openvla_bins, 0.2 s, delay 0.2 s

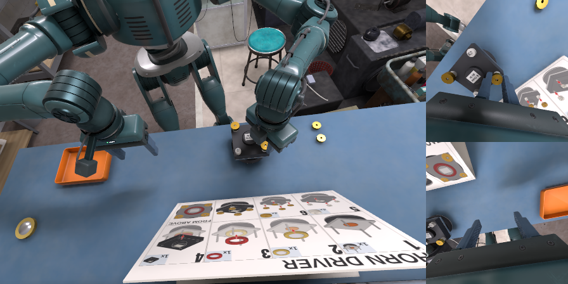R -179 24 490, 12 43 89, -99 12 7, 72. L 137 7 535, 13 45 89, 58 69 -43, 22. Base. Camera 587, -13 -44 -89

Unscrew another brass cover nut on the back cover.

128 128 128 128 128 128 167 129 128 128 128 128 127 86 128 128 128
